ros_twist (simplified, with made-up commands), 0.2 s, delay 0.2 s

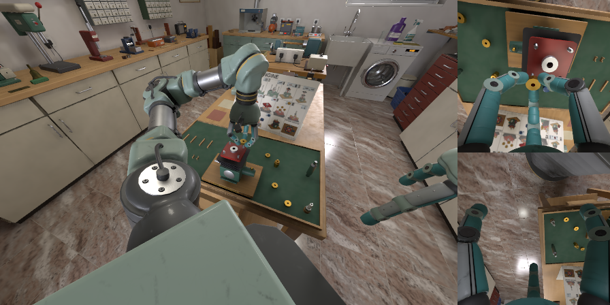R 383 -3 292, 0 0 -100, 0 100 0, 142, tips 0 -82 147, 71 41 147, -71 41 147. L 325 397 188, 0 0 -100, -95 32 0, 19, tips 0 16 146, 15 -9 147, -16 -9 147. Base. Head 59 45. Camera 68 72 539, 37 61 -70, 85 -52 0

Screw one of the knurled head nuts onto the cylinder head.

right_twist: {linear: {x: 0.000, y: 0.000, z: 0.000}, angular: {x: 0.00, y: 0.00, z: 0.00}}
right_gripper: {position: 0.142}
right_thumb: {thumb_x: 0.000, thumb_y: 0.000, thumb_z: 0.000}
right_index: {index_x: 0.000, index_y: 0.000, index_z: 0.000}
right_middle: {middle_x: 0.000, middle_y: 0.000, middle_z: 0.000}
left_twist: {linear: {x: 0.005, y: -0.001, z: -0.023}, angular: {x: 0.00, y: 0.00, z: 0.00}}
left_gripper: {position: 0.003}
left_thumb: {thumb_x: 0.000, thumb_y: 0.000, thumb_z: 0.000}
left_index: {index_x: 0.000, index_y: 0.000, index_z: 0.000}
left_middle: {middle_x: 0.000, middle_y: 0.000, middle_z: 0.000}
cmd_vel: {linear: {x: 0.000, y: 0.000}, angular: {z: 0.00}}
head: {pan: 0.00, tilt: 0.00}
